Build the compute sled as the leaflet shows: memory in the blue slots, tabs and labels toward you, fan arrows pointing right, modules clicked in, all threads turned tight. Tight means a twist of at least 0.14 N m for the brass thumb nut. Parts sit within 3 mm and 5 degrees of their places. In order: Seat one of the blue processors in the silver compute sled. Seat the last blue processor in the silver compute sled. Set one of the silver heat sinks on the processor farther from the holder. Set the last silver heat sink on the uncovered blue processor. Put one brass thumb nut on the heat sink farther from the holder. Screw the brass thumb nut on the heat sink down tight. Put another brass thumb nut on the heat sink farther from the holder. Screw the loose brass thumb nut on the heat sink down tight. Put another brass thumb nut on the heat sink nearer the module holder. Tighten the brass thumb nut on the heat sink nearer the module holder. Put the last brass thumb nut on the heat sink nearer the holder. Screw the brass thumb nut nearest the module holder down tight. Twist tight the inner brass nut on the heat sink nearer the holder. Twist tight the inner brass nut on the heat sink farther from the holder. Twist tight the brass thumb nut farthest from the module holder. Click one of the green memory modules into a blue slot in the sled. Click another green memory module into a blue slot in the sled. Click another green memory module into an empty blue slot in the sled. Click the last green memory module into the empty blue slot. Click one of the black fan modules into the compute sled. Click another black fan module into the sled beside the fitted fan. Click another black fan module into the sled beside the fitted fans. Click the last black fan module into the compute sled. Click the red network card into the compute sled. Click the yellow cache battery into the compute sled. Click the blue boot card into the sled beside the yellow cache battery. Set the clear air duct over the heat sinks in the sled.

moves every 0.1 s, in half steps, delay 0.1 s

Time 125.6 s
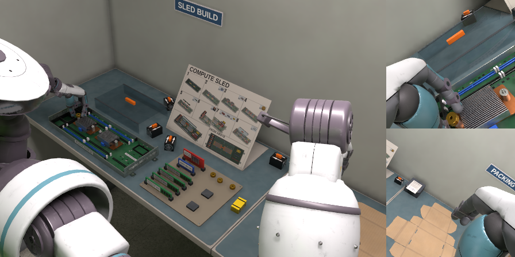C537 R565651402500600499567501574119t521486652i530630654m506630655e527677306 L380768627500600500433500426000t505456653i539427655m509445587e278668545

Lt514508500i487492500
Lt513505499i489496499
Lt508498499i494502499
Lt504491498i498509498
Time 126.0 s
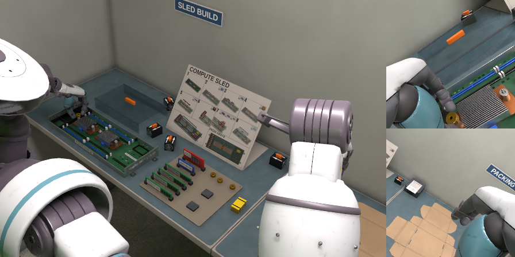C537 R565651402500600499567501574119t521486652i530630654m506630655e527677306 L380767627500600500433500426010t520463653i525420654m509445587e278668545

Lt502487498i500513498
Lt499489497i501513497
Lt498489497i502512497
Lt498488497i504512497
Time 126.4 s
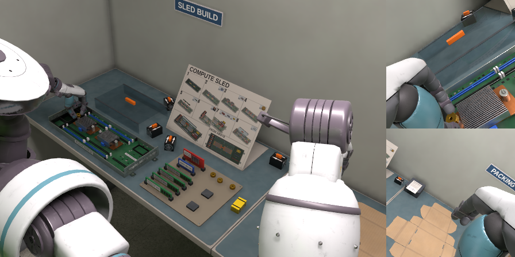C537 R565651402500600499567501574119t521486652i530630654m506630655e527677306 L381767627500600500433500426004t520459653i524423655m509445587e278668545

Lt498488497i505513496
Lt497487497i505513496
Lt497486497i504514496
Lt498485498i503514497
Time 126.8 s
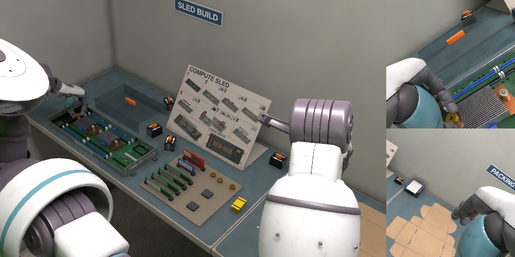C537 R565651402500600499567501574119t521486652i530630654m506630655e527677306 L380767627500600500433500426003t516458653i530425654m509445587e278668545

Lt499485498i502514497
L499502502t501485498i500513496
Lt497497500i503502500
Lt496501500i504499500
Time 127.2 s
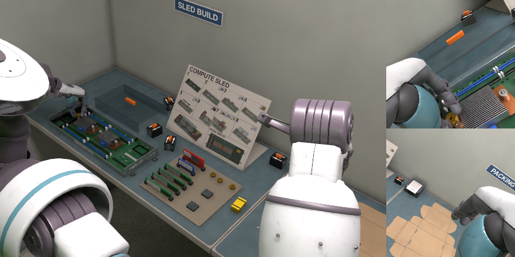C537 R565651402500600499567501574119t521486652i530630654m506630655e527677306 L380767627500600500433500426000t508453653i536430654m509445587e278668545

Lt496502500i504498500
Lt499504500i500495500
Lt506508500i494492500
Lt513509500i488492500
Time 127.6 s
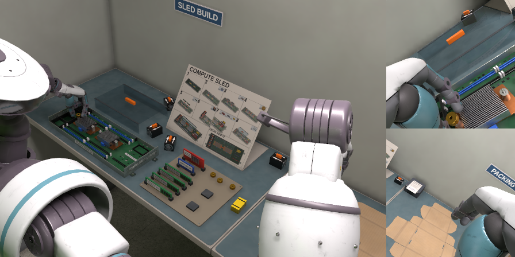C537 R565651402500600499567501574119t521486652i530630654m506630655e527677306 L380768627500600500433500426002t507457653i537425655m509445587e278668545

Lt514507500i487494500
Lt510501499i491500499
Lt505494499i496507499
Lt503488498i500512498
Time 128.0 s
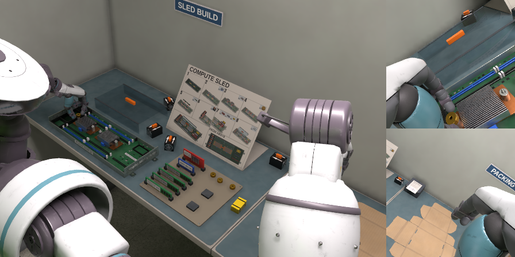C537 R565651402500600499567501574119t521486652i530630654m506630655e527677306 L380768627500600500433500426009t520462653i524420654m509445587e279668545

Lt500488497i502513497
Lt499489497i502512497
Lt498489497i503512496
Lt498488498i504512497
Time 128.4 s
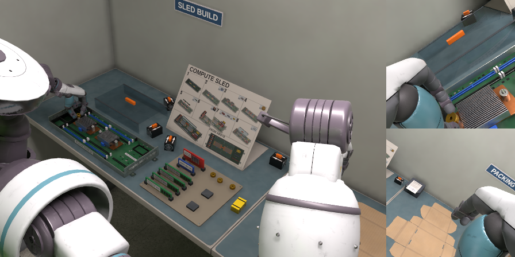C537 R565651402500600499567501574119t521486652i530630654m506630655e527677306 L381768627500600500433500426004t519459652i525423655m509445587e279668545

Lt498487498i505513497
Lt497487498i504513497
Lt498486497i503514496
Lt499486497i502514496
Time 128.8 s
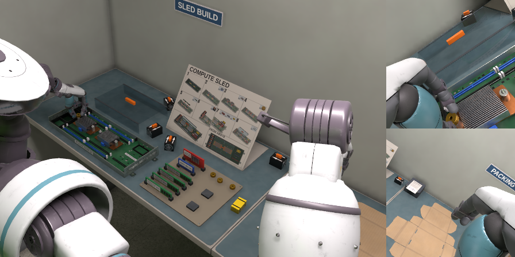C537 R565651402500600499567501574119t521486652i530630654m506630655e527677306 L380767627500600500433500426001t513457653i531426655m509445587e278668545

Lt501486498i501514496
Lt497497500i503503500
Lt496499500i504500500
Lt495501500i505498500
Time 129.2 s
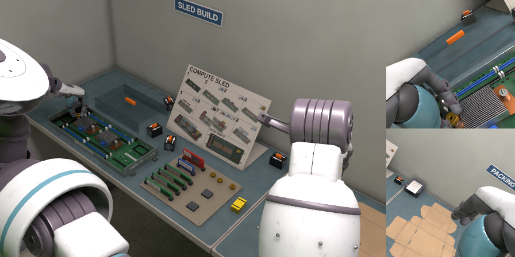C537 R565651402500600499567501574119t521486652i530630654m506630655e527677306 L380767627500600500433500426000t508454653i536429655m509445587e278668545

Lt498502500i502497500
Lt504506500i497494500
Lt511508500i490492500
Lt514508500i486493500
